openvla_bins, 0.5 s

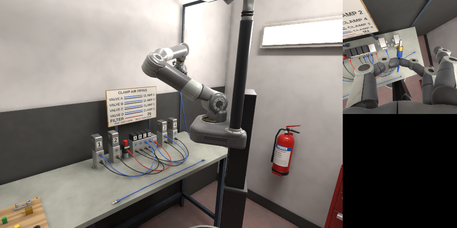R 48 -222 1511, -7 74 67, 92 -21 33, 0, tips 0 -13 159, 30 94 176, 0 7 162, -30 94 176. Base. Camera 720, 2 -96 -27

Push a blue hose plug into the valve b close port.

66 205 93 122 97 116 0 128 127 130 128 127 128 128 130 131 128 128 128 128 128 128
